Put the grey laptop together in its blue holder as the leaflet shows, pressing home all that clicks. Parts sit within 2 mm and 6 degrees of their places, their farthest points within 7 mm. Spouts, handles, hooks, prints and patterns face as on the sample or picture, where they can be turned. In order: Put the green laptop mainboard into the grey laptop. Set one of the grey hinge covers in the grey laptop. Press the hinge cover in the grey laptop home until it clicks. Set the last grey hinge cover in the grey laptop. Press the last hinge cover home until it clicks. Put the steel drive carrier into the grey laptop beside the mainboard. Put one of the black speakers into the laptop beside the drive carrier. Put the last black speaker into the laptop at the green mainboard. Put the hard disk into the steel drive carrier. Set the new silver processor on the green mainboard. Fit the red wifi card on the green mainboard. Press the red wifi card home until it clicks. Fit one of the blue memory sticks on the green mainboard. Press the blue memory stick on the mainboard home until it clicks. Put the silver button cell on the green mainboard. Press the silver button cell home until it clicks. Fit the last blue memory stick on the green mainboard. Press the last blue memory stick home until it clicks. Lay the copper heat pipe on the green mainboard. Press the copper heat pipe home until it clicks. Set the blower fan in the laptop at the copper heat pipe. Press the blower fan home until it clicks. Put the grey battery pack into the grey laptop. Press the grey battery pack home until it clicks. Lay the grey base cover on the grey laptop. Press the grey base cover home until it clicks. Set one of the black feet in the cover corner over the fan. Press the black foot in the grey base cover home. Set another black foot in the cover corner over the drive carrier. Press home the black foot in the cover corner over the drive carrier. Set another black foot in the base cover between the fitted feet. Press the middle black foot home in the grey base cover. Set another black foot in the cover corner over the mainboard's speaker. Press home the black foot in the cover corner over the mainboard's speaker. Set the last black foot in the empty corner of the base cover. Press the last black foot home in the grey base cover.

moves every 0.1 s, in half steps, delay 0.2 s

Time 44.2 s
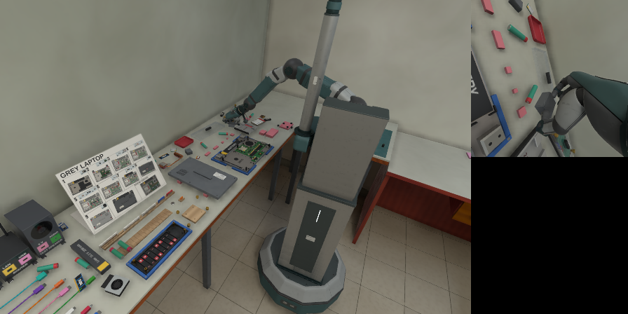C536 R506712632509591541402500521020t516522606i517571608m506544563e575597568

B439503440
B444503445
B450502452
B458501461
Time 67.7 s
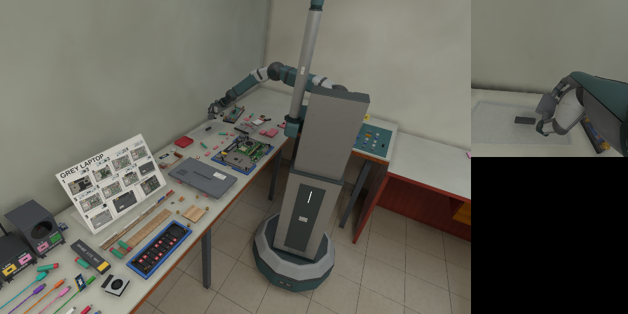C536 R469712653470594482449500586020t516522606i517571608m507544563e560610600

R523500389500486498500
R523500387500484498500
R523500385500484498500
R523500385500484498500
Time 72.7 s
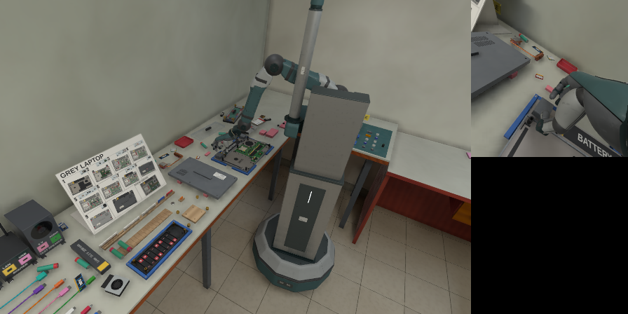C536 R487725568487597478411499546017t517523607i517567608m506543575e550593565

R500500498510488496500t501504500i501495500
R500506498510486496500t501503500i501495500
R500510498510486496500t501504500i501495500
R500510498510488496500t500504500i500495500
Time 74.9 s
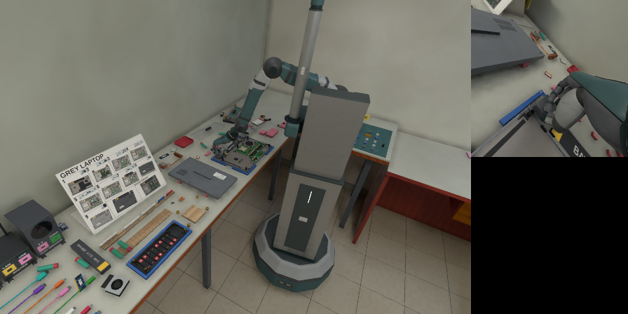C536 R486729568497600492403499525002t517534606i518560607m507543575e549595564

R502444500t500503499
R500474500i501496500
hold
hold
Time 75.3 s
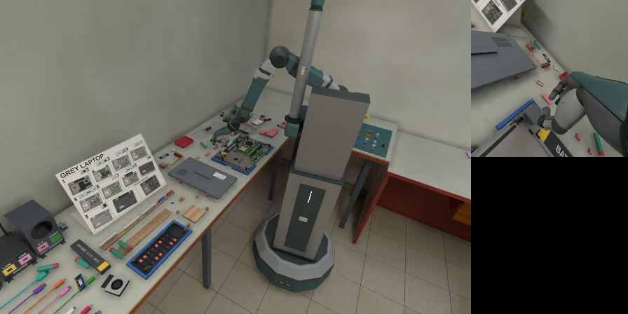C536 R487714568496600492403498525009t518530607i517565608m507543575e555582563

Ri500499499
hold
hold
Rt500499501i499503502
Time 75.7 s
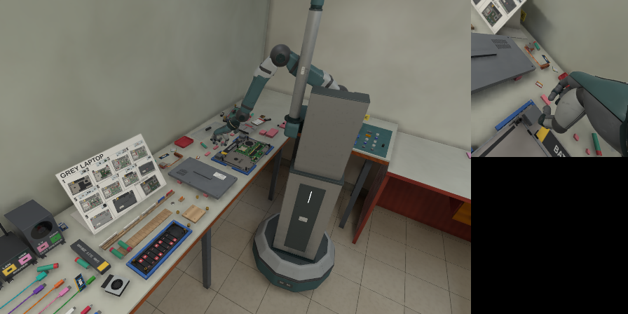C536 R487712568496600492403498525006t518532607i518563608m507543575e556581563

R500500500t500487511i499514506m499504511
Rt499462515i499540509m497527534
Rt496443504i500552503m496565538
Rt496449492i504546495m499579521
Rt496467486i505528490m500558502
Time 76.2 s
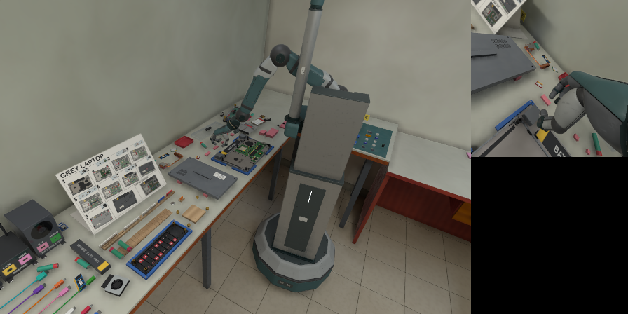C536 R487712568496600492403498525030t518518618i517578615m505548589e555581563

Rt500485489i504515492m501527493
Rm501511495
Rt502497497
R506500511t501506505i500496504m500498504
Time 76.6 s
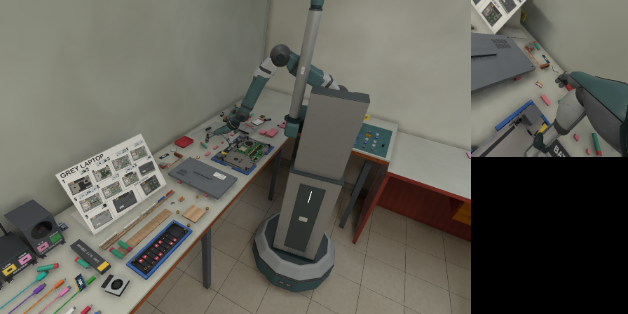C536 R487712568496600492403498525096t514466609i521626609m504624611e555581563

R515500532502502500500t500505505m500496504
R527500557506506499500m500495504
R538500577506508499500t500503503i500496504m500495504
R544500590508508499500i500496504
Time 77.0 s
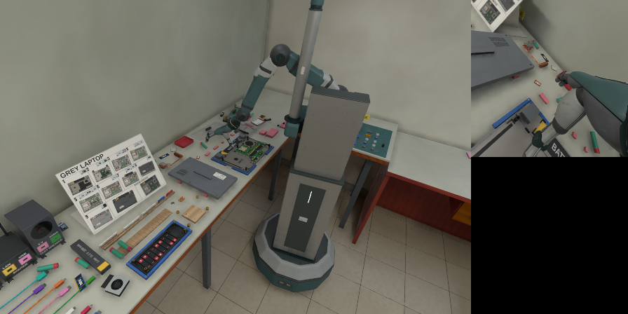C536 R488713571496600493404498526096t515468611i521626610m504626612e556581564

R545500594510508496500t500502501i500497503m500498502
R545500596510510496500t500500499i500498501m500499500
R547500596508510497500t500504502i500496502m500498501
R545500596508510497500t500499499i500499500m500499500
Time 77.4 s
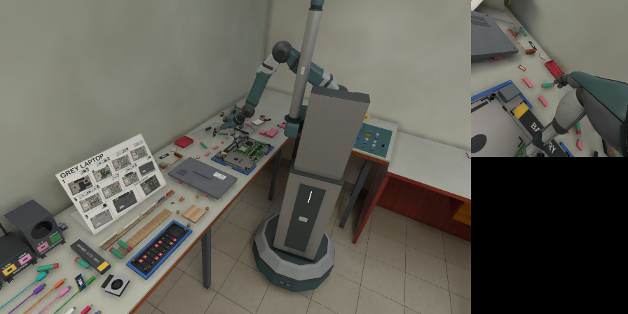C536 R497713588497600499405498532096t515471614i521622614m504622616e559579573

R546500598510510496500t500502501i500498501m500499500
R546500598510510496500t500504502i500496502m500498501
R547500596508510497500t500506503
R547500596507510495500m500498501
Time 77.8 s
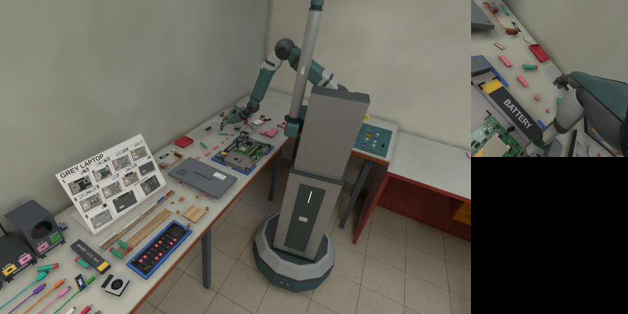C536 R506713608500600505408498539096t515472613i521619615m504620616e564579584

R548500598507510495500t500496498i500505498m500503499
R546500598507510495500
R546500598507510495500
R547500596509508495500i500501499
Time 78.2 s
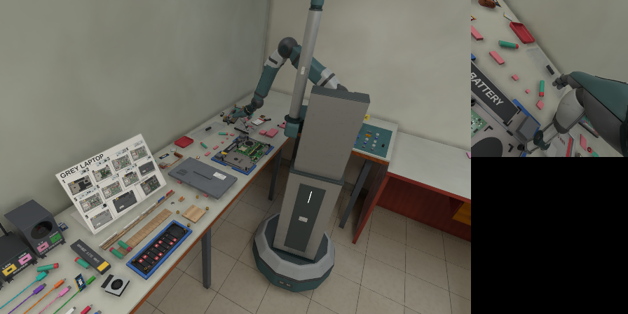C536 R516713629503599510411498546096t515477616i521617617m504619617e569579594

R547500596509508495500
R545502594507508495500
R544508590507508495500
R538514573505506495500
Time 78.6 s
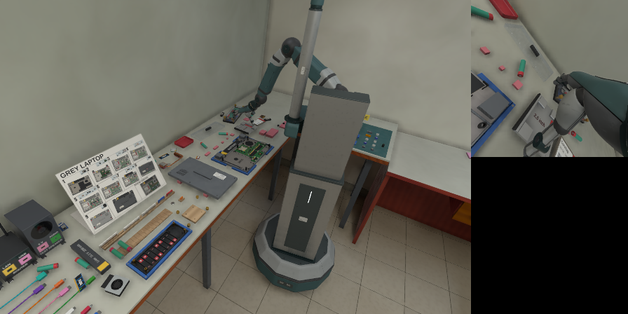C536 R525713649508598515414499551096t515472614i521621615m504622616e575581603

R524520551
R514518528502502498500
hold
hold
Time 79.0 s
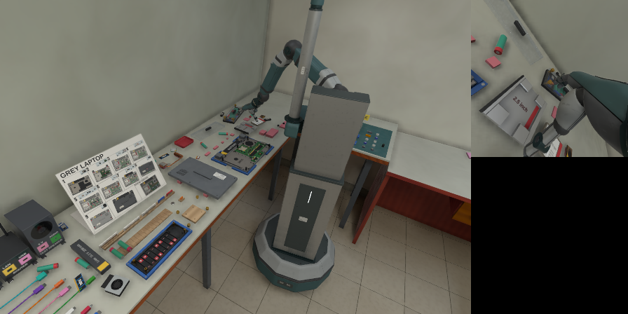C536 R532716664512598518416500555096t515472614i521621615m504622616e579586610

hold
hold
R502522500
R504542499500502500500
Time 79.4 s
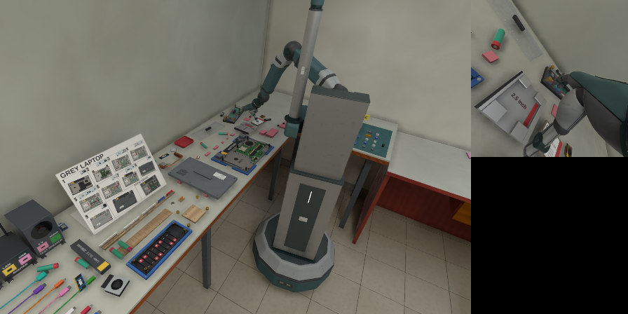C536 R533717666513598518417500555096t515472614i521621615m504622616e580587611

R504548499
R502540500500502502500
R502534498
R502528498
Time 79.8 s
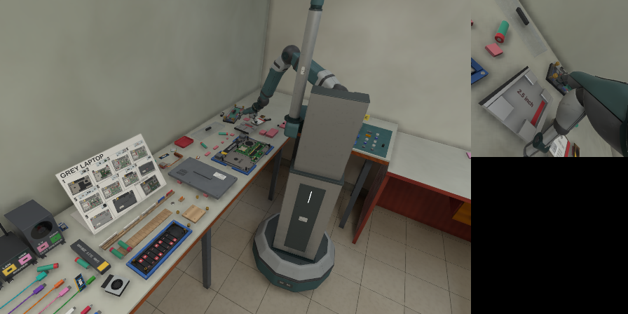C536 R534725665513598518417500556096t515472614i521621615m504622616e578592613

R500524500
R500522500
R500512500
hold
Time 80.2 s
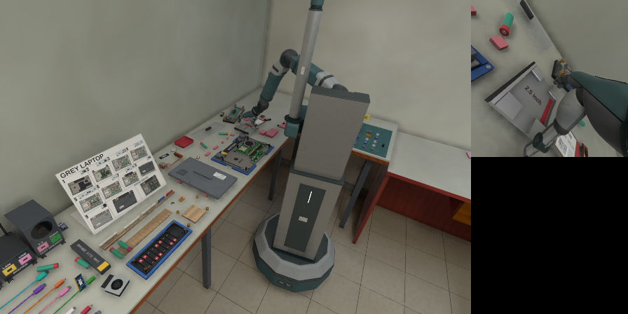C536 R534731665512598518417500556096t515472614i521621615m504622616e577598615

hold
Rt500504503i500495504m500494504
Rt500505503
Ri500494504m500494504
Ri500493504m500495503
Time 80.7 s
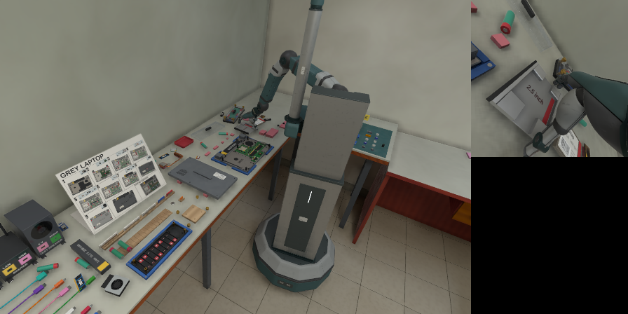C536 R534732665512598518417500556096t515474615i521619617m504619618e577599615

Rt500502501i500493504m500495503
Rt500502501i500494503m500495503
Rt500499500i501500500m500495503
Rt500498498i500501499m500495502
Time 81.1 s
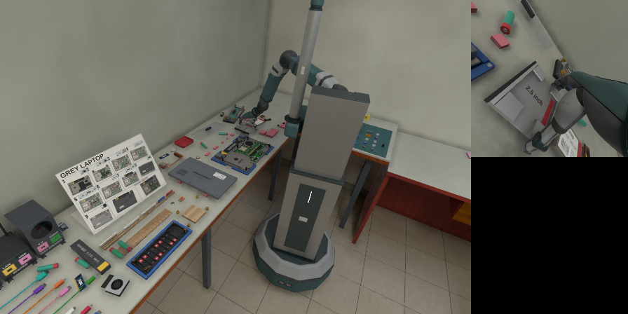C536 R534731665512598518417500556096t515477617i521613621m504613622e577599615

Rt500499499i500498501m500499500
Rt499509504i500493503m500498500
Rt500517506i500488504m500496500
Rt500521507i500486504m500494501
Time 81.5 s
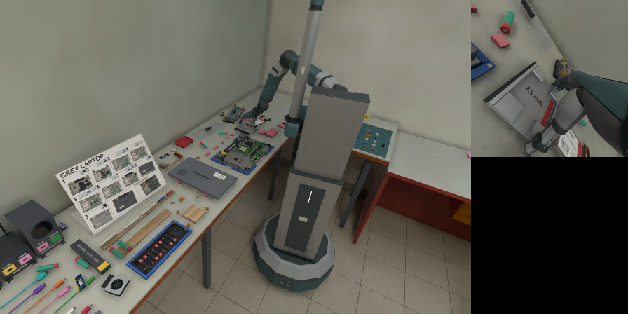C536 R534732665512598518417500556096t516476616i521612621m504610623e577599615

Rm500493501
R500502500
hold
hold
R500494500
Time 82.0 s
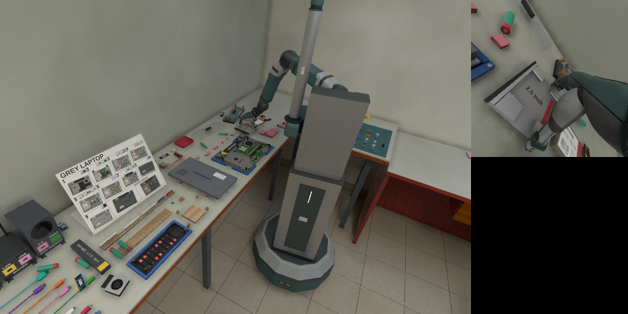C536 R534731665512598518417500556096t515480619i521611621m504610623e577599615

R500486500
R500472500
R500458500
R500436500t500516504i499485505m500491502
R500420500
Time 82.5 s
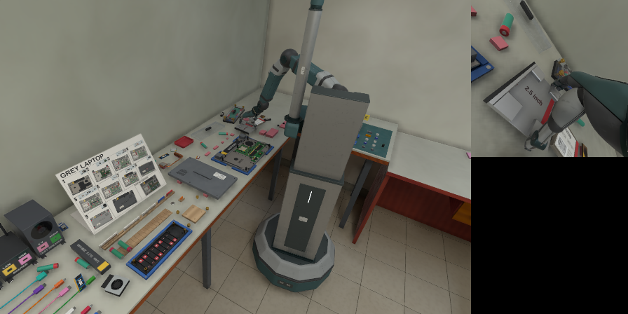C536 R534729665512598518417500556096t516480619i522611621m504611623e577596614

R500428500
R500448500
R500474500
Rt498515504i499484505
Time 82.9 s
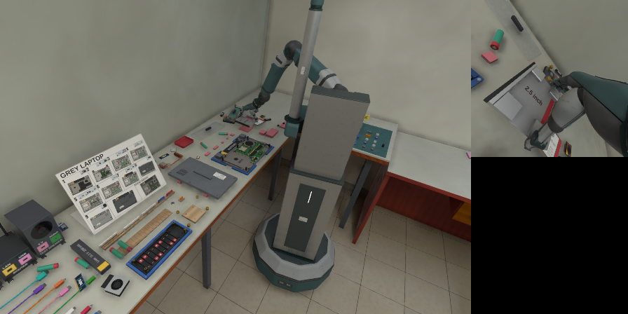C536 R534714665512598518417499556096t516481619i521612621m504611623e580584610

R500498500498502500500
hold
R500500500500500500500
B499500500
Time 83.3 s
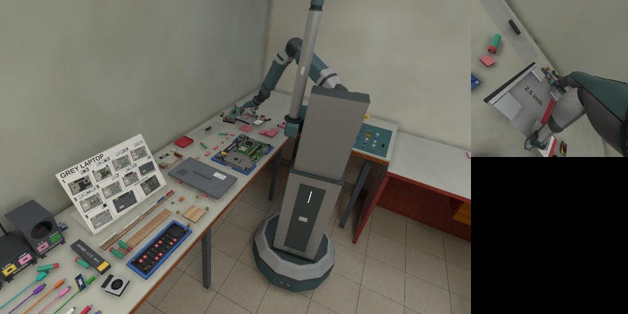C536 R534711665512598517418500557096t516480619i521612621m504611623e581582609

B493500502
B482500505
B469500508
B457500511
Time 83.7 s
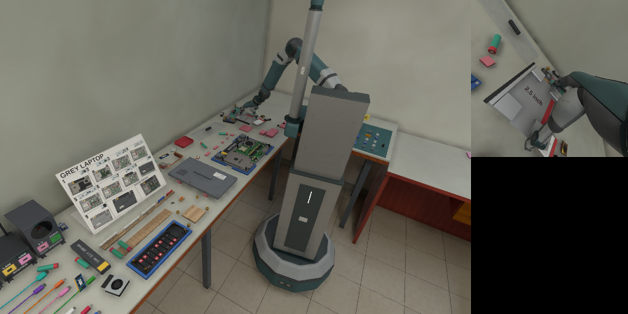C536 R534711665512598517418500557096t516480619i521612621m504610623e581582609

B447499514
B440499516
B436499515
Rt498514504m501491502 B435499515
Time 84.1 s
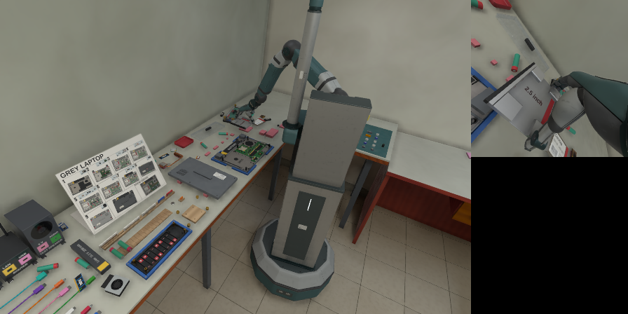C536 R524711646511598518416500554096t516480619i521612621m504610623e573582591

B437499515
B442499514
B450499512
B460500510
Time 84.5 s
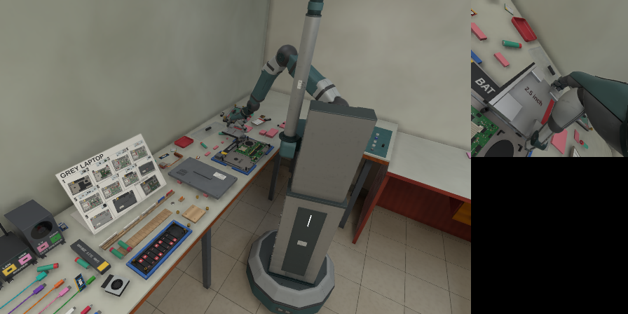C536 R511711615511598518413500550096t515480619i521611621m504610623e562582563

B471500506
B484500504
hold
hold
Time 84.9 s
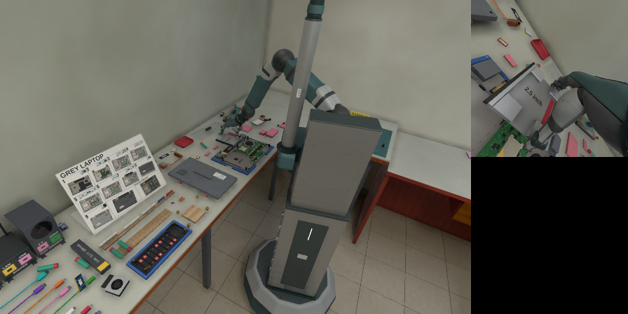C536 R503711595510598519412500548096t515480619i521611622m504610624e556582544

hold
hold
Rt500514504
hold
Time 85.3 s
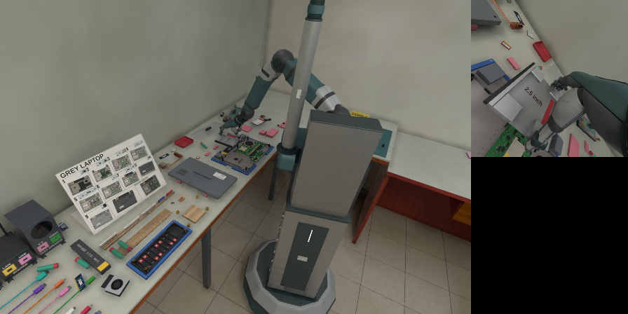C536 R502711593510598519412500547096t515480619i521611622m504610624e555582543

hold
R517498475498502502500
R534498448496504502500
R549502426492506504500
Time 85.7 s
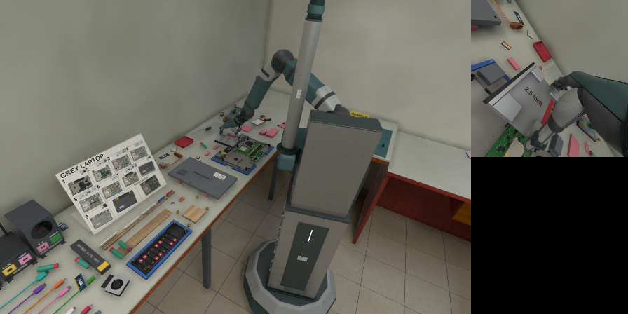C536 R502711593510598519412500547096t515479619i521611622m504610624e555582543

R556512415492506504500
R552536420492506504500
R541558434492504502500
R524564461
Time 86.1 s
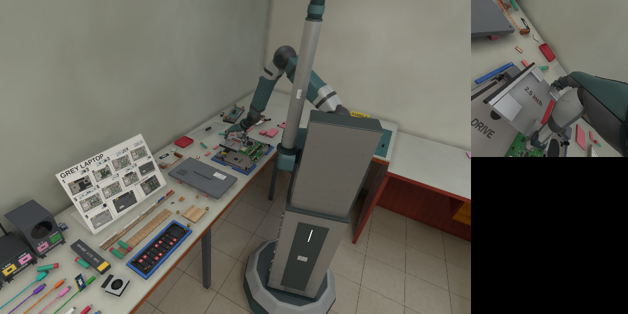C536 R511712579508599515414499551096t515479619i521611622m504610624e556577540

R509552486
R502530496
hold
hold
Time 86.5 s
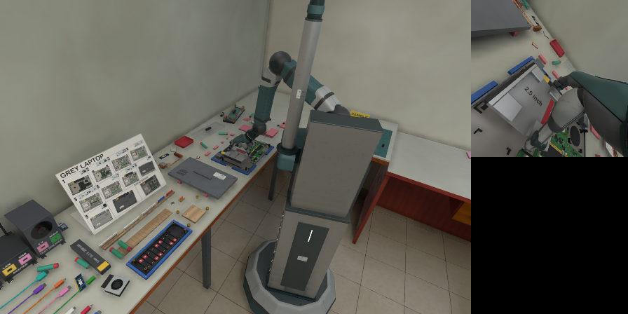C536 R517724570507599511415500552096t515479619i521611622m504610624e552584541

hold
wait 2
R500510500
R502520498502498502500
R502520498
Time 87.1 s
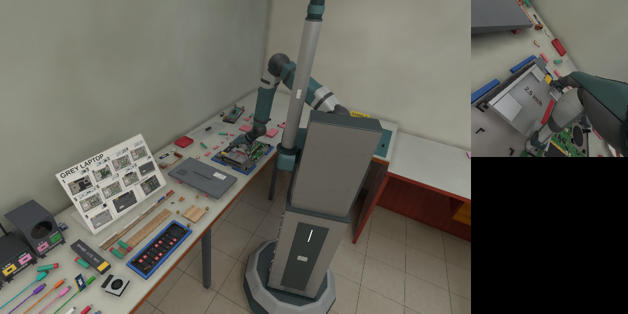C536 R517725570507599511415500552096t515479619i521611622m504610624e552586542

R500516500
R500512500500500500500t500513503i499484504m500491501
R500512500
hold
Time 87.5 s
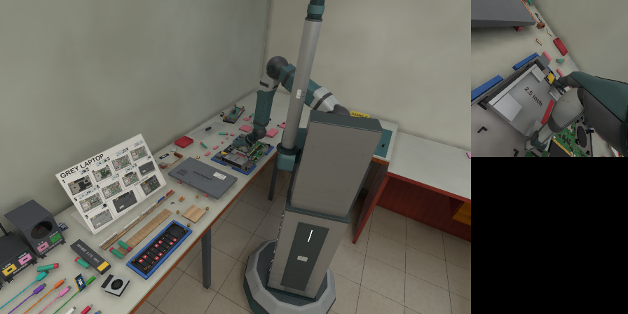C536 R517729570507599512414499552096t515479619i521611622m504610624e550590543

R500502500
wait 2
Rt500506502i499492503m500495501
Rt500499500i500499500m500499500
Rt500498499i500502499m500502499
Rt502496497i500504497m500504497
Rt501496496i500506496m500507495
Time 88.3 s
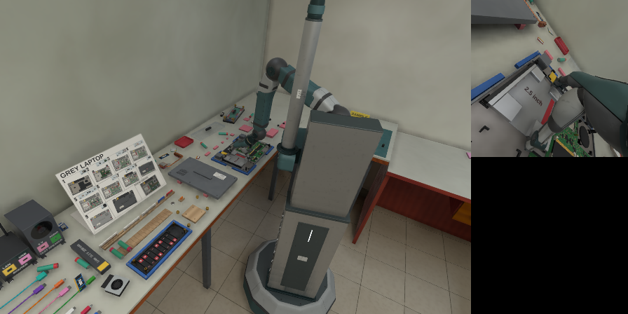C536 R517731570507599512414499551096t516479619i521612621m504610623e550591543

Rt503496497i500506496
Rt498500499i500506496m500504498
Rt498502501i500506496
Ri500506497m500502500
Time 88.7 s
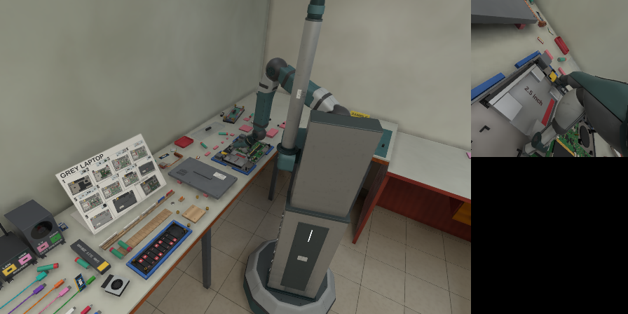C536 R518731570507599512414499552096t517474615i521614618m504616619e550591543

Ri499506497
Ri499506497
Ri499507497m500502499
hold
Ri500507497
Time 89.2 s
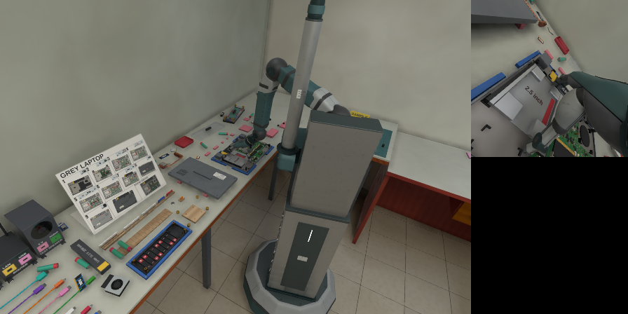C536 R518731569507599512414499552096t515476616i521616617m504617619e550591543

Rt500498499i500510494m500505497
R496494502t500497498i500511494
R496486502i501512493m500505497
R498474502i501504498m500502499
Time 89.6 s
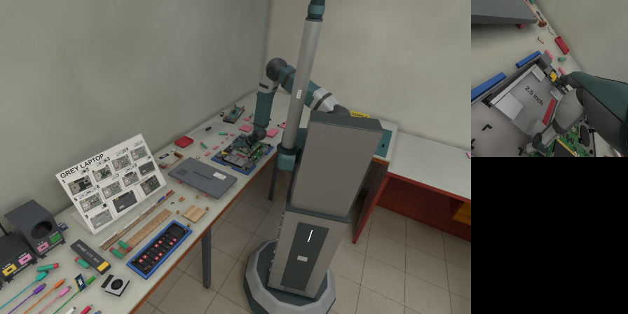C536 R518731569507599512414500552096t515476616i521616617m504619618e550591543

R500462500i500496502m500499500
R502448500i500494503m500498501
R502434500
R502438500i500498501
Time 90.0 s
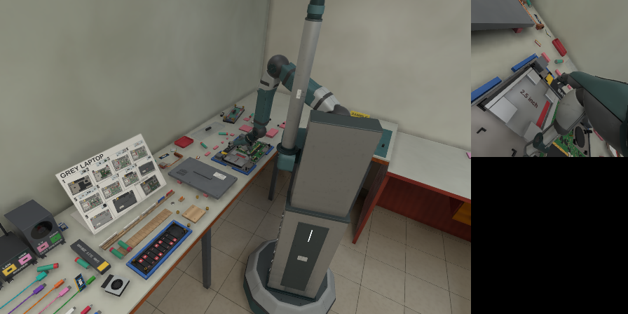C536 R517726570506599512414499552096t515473614i521625612m504623615e552586542

R500454500
R500474500
hold
hold
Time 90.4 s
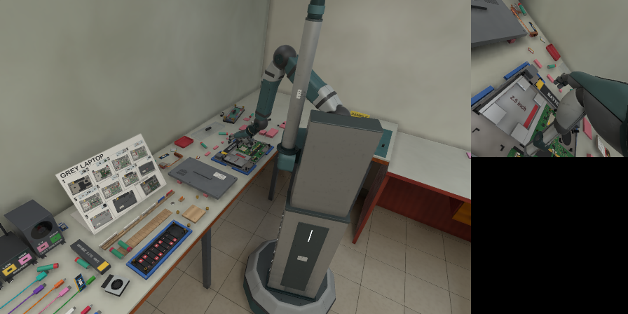C536 R517714570506599513414499552096t515473614i521621614m504621616e556576538

R500500500
Ri499499501m500497501
Rt501504503i498495504m500475503
Rt500509506i496489507m500440490
Rt499512508i495486508m502431466
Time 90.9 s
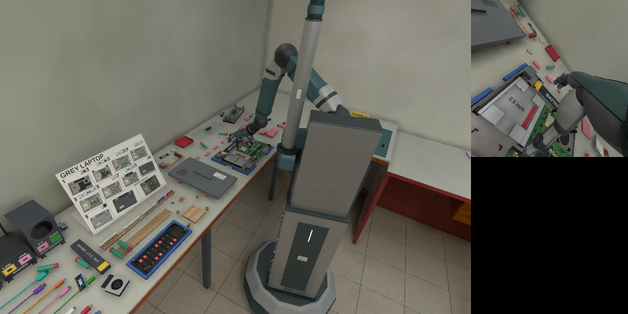C536 R517713570507599512414499552096t515473614i521620615m504619617e557574537

Rt498511506m502451461
Rt501507504
Rt501503501
Rm501498493
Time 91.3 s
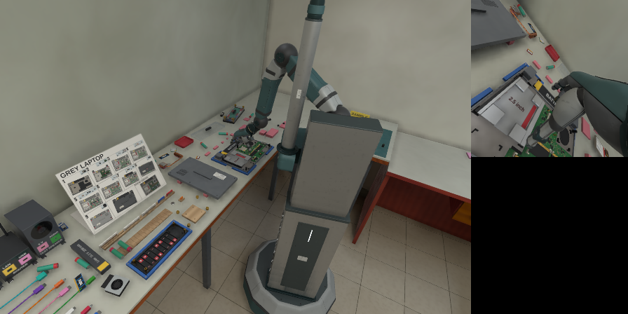C536 R517713570507599512414499552076t514485622i516607623m506546584e557575537

hold
B503500500
B511500499
B521500497
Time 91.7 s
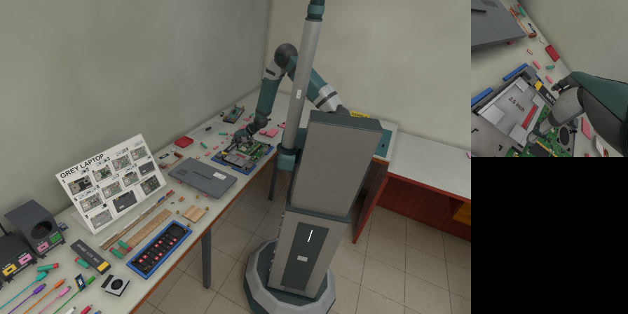C536 R517713570507599512414499552072t515487623i515606624m506543575e557575537

B531500495
B540500493
B549500492
B556499491
